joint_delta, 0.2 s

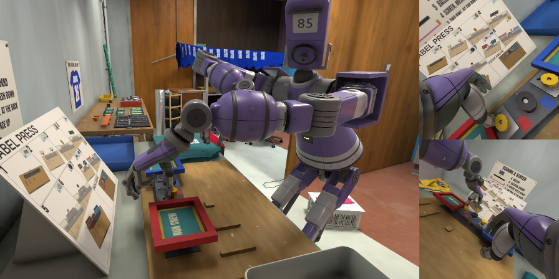R joints 148 34 -114 138 42 -80 116, 486 -40 159, 29 11 -95, 96 -2 29, 36, tips 15 21 124, 24 72 126, 6 72 126, -10 40 66. L joints 120 17 -87 46 84 -53 3, 742 77 95, 0 0 -100, -89 45 0, 60, tips 8 -9 124, 23 -84 125, 6 -84 125, -10 -40 66. Torso joints 324. Base. Camera 916 589 390, -53 -80 -29, -84 54 3

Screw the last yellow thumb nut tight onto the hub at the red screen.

R500501500502500499501501t500500500m500500500r500500499 L503507491543478501548497t507497500i500499500m500500500r500500500 B500500500
